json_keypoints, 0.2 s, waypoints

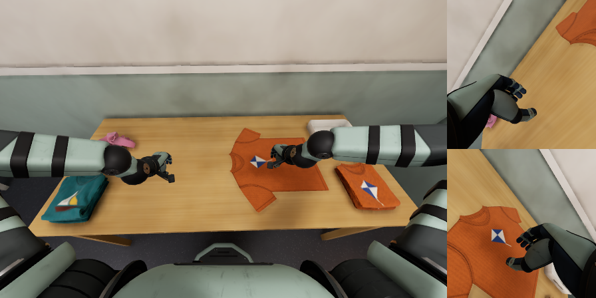R 472 -214 214, 1 0 -100, 100 2 1, 35, tips 13 16 105, 18 63 106, 3 63 105, -10 63 102. L 440 225 212, 9 0 -100, -100 1 -9, 34, tips 13 -16 104, 17 -63 105, 3 -63 105, -10 -63 102. Base. Head 0 52. Camera 129 0 734, 61 0 -79, 0 -100 0
{"right": {"points": [470.5, -214.3, 333.8, 444.7, -214.2, 213.4, 499.4, -213.3, 214.1], "thumb": [12.7, 15.7, 104.8], "index": [17.6, 62.7, 105.6], "middle": [3.1, 63.1, 105.3], "ring": [-10.3, 63.0, 101.9]}, "left": {"points": [428.8, 224.9, 331.8, 412.7, 225.7, 209.9, 466.7, 225.1, 214.8], "thumb": [12.6, -16.2, 104.5], "index": [17.4, -63.0, 105.2], "middle": [3.3, -63.0, 105.0], "ring": [-10.5, -63.0, 102.2]}, "base": [0.0, 0.0, 0.000], "head": [0.000, 0.908]}

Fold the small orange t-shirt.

{"right": {"points": [470.5, -212.9, 333.9, 445.1, -213.9, 213.6, 499.1, -212.3, 214.3], "thumb": [12.9, 16.3, 105.0], "index": [17.7, 62.9, 105.4], "middle": [3.1, 63.8, 105.4], "ring": [-10.2, 63.4, 101.7]}, "left": {"points": [428.8, 225.6, 331.6, 412.7, 226.4, 209.6, 466.6, 225.8, 214.5], "thumb": [12.6, -16.3, 104.5], "index": [17.0, -63.8, 105.8], "middle": [3.3, -62.9, 104.9], "ring": [-10.4, -62.6, 102.2]}, "base": [1.0, -58.0, -0.003]}
